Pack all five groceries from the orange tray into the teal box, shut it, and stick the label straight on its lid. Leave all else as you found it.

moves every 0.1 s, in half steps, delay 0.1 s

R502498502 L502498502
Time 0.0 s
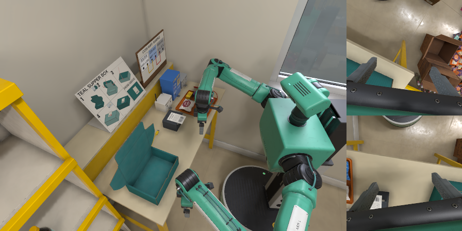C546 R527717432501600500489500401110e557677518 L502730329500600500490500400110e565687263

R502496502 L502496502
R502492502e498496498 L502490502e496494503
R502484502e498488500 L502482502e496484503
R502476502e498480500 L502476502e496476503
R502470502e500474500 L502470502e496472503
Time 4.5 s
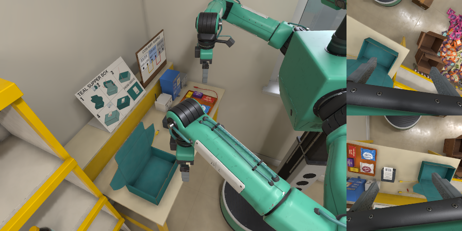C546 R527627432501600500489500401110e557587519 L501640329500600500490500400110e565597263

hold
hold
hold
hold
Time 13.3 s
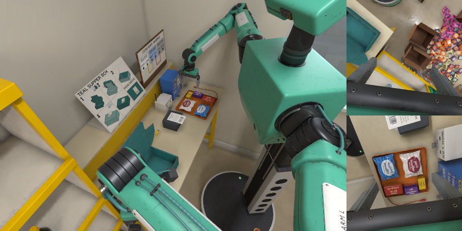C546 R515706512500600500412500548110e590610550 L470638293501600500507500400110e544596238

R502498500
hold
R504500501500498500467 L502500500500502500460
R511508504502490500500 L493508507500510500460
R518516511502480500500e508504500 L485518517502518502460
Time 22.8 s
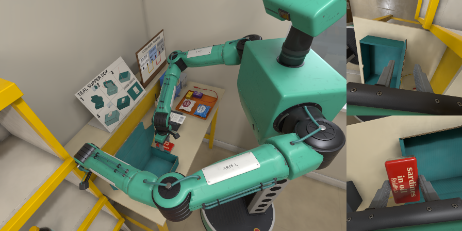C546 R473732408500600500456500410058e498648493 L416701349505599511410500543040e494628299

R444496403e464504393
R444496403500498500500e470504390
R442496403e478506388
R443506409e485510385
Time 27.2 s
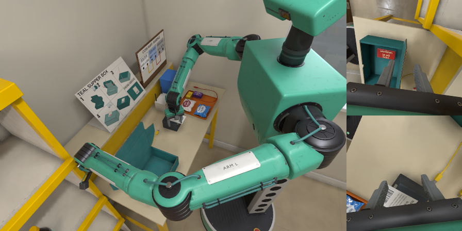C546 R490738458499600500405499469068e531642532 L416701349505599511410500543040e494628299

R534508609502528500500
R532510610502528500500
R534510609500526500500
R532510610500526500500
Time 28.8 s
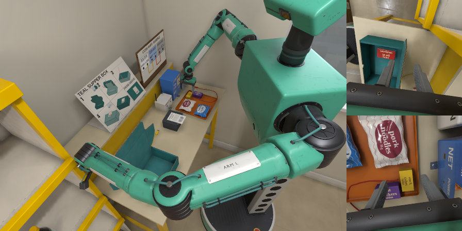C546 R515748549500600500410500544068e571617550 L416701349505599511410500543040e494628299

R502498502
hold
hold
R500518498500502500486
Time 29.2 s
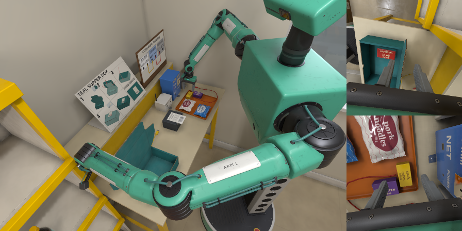C546 R516748552500600500411500546068e571617550 L416701349505599511410500543040e494628299

R498540498
R498554498500502502500
R500556498502502502500e464540491
R502550498502502500500e461534489
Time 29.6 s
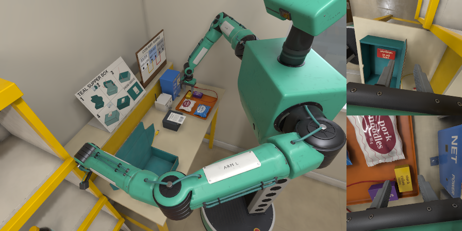C546 R516755552500600500412500547054e567622549 L416701349505599511410500543040e494628299

R500536498e472532491
R502520498e487522494
Re493510497
hold
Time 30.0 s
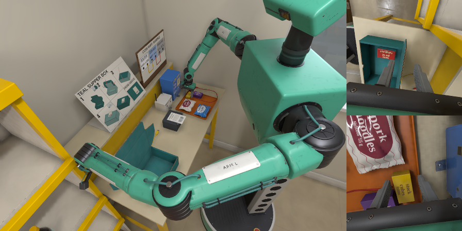C546 R515764551500600500412500548054e562628548 L416701349505599511410500543040e494628299

hold
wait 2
R504496499
hold
hold
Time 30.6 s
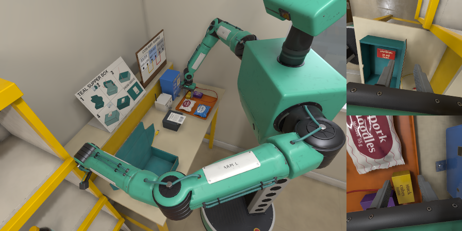C546 R515764552500600501412500548054e562628548 L416701349505599511410500543040e494628299

hold
R502496498500500500472
hold
hold
hold
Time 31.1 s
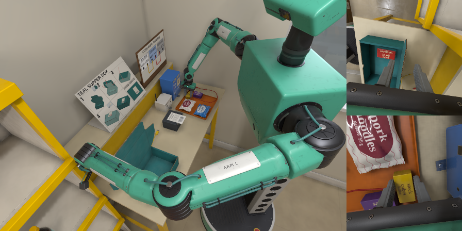C546 R516764552500600501412500548035e562628548 L416701349505599511410500543040e494628299

R502482498
R502456498
R502424498
R503398495
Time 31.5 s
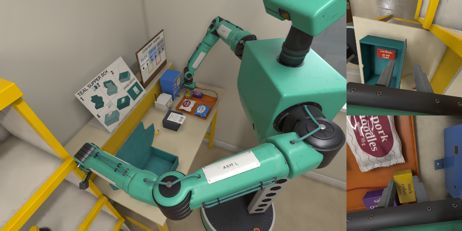C546 R515760552500600501412500548035e564625548 L416701349505599511410500543040e494628299

R500396480500494500500
R490408451500486500500
R480436420500478500500
R474466399500472500500
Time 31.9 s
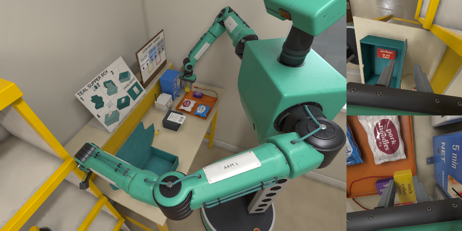C546 R515740547500600501410499544035e575613550 L416701349505599511410500543040e494628299

R472488389500468500500
R472494387500466500500
R472492387500468500500
R473492387500468500500
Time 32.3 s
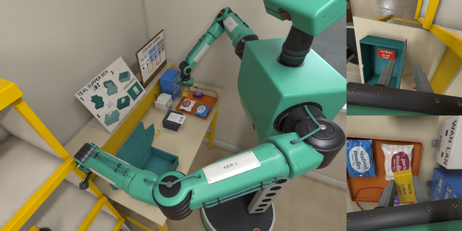C546 R508736525499600501403499523035e572616550 L416701349505599511410500543040e494628299

R473492387500468500500
R473492387500468498500e438540486
R473492387500468498500e431540481
R472492387500466500500e428542476
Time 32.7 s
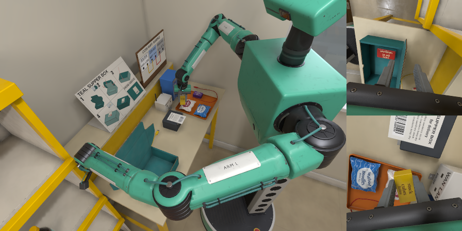C546 R502735502500600501400500499035e561624548 L416701349505599511410500543040e494628299

R473494387500466500500e423542470
R473492387498468500500e422544465
R472492387500468500500
R472492387500468500500
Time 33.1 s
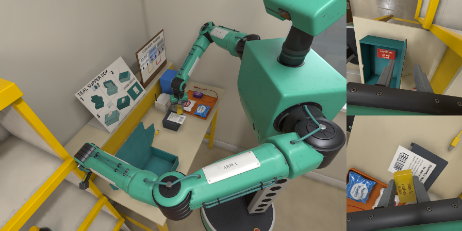C546 R496734479500600500403500475035e546632542 L416701349505599511410500543040e494628299

R472494387500468502500
R470494388500468502500
R468494388500468500500e413532432
R466494391500468500500
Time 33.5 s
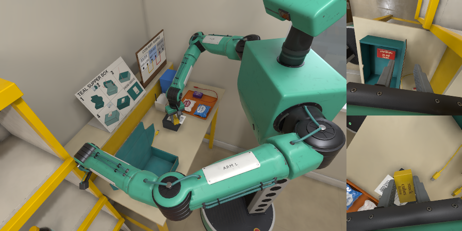C546 R489733456500600501412500453035e530642532 L416701349505599511410500543040e494628299

R464494391500468500500
R464494391500468500500
R462494391500468502500e425518411
R460496392500468502500e430514406
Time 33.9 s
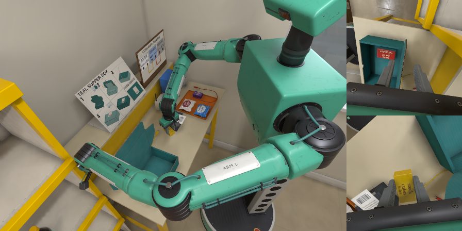C546 R481732433500600501425501433035e513648515 L416701349505599511410500543040e494628299

R458494392500466500500e436512403
R461496394500466500500e444510401
R464508399498470500500e452512401
R468528409498472502500
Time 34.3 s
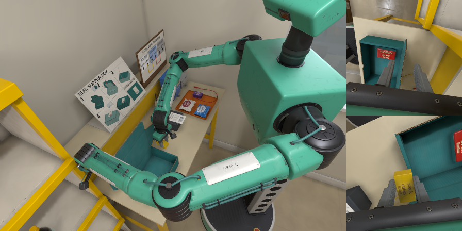C546 R472732411500600501444501417035e500650495 L416701349505599511410500543040e494628299

R477556433500480502500
R487586468500490502500
R499604494
R503606504e518550466
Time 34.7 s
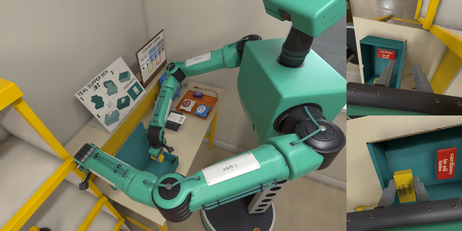C546 R466743396500600501457501410035e495656479 L416701349505599511410500543040e494628299

R503592505e514540469
R503568504
R502542502
R502516502
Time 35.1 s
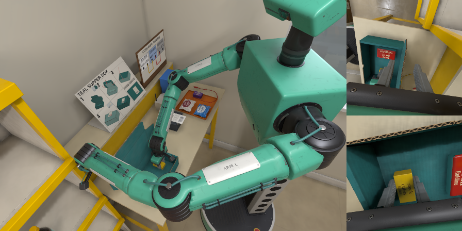C546 R466762396500600501457500410035e499665473 L416701349505599511410500543040e494628299

R503502504500500500500
hold
hold
R503502504500500500512
hold
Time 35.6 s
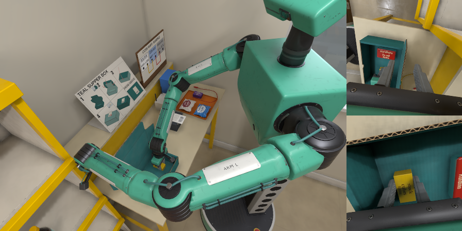C546 R466764396500600500457500410035e499666472 L416701349505599511410500543040e494628299

R502502502
hold
R502482500
R502456502
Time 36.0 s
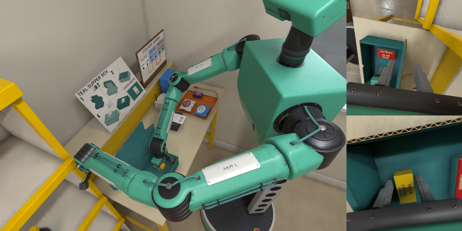C546 R466765396500600500457500410047e499666472 L416701349505599511410500543040e494628299

R502428502
R504406499e480454522
R505394507500498500500
R513396524500494500500
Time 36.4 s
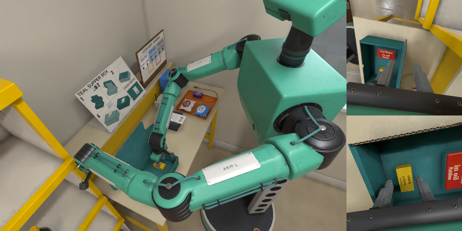C546 R467752396499600500457500410047e497660477 L416701349505599511410500543040e494628299

R524420550502486500500
R536454578502478500500e515462577
R543480595500474500500e528466588
R547494603500472498500
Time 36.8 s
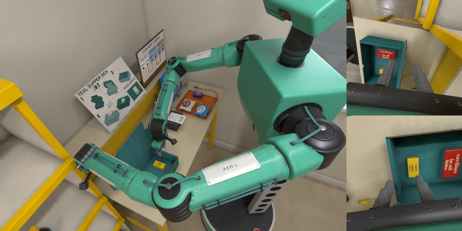C546 R471735406499600501465500406047e497651491 L416701349505599511410500543040e494628299

R547498603502472500500
R547502603502472500500
R546502599502472500500
R547500601502470500500e556468575
